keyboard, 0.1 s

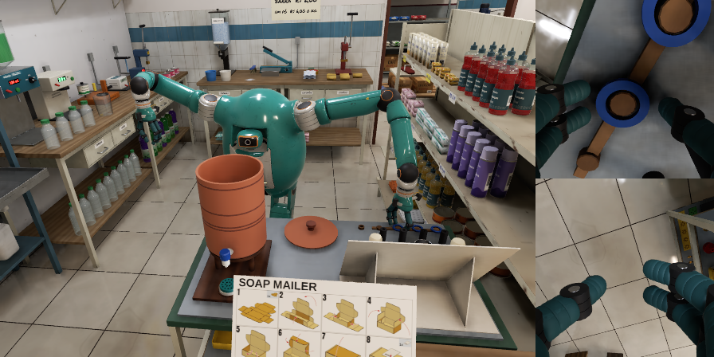R -529 556 1434, 0 100 0, 92 0 -38, 28, tips 0 -23 145, 12 22 146, -12 22 147. L 483 838 1138, -1 100 0, 31 0 -95, 52, tips 0 35 146, 12 -34 147, -12 -34 147. Base. Camera 1666, -2 47 88, 100 4 0

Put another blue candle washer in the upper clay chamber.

-
